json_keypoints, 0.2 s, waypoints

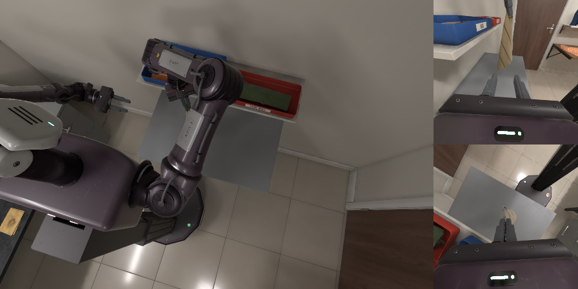R 422 -126 1178, -26 -24 -94, -58 82 -5, 2. L 398 178 1060, 8 -96 -26, -100 -8 -1, 36. Base. Camera 62 -351 2041, 27 8 -96, 28 -96 0
{"right": {"points": [453.6, -97.5, 1290.4, 428.4, -135.0, 1178.7, 415.8, -117.1, 1177.7]}, "left": {"points": [388.7, 293.7, 1091.2, 370.6, 176.0, 1059.6, 426.3, 180.5, 1060.3]}, "base": [0.0, 0.0, 0.000]}

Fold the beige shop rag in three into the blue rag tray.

{"right": {"points": [459.1, -96.0, 1292.9, 427.0, -130.1, 1181.9, 416.3, -109.8, 1181.1]}, "left": {"points": [386.3, 289.6, 1079.2, 369.6, 170.9, 1051.0, 425.3, 176.1, 1051.4]}, "base": [0.0, -0.1, 0.000]}
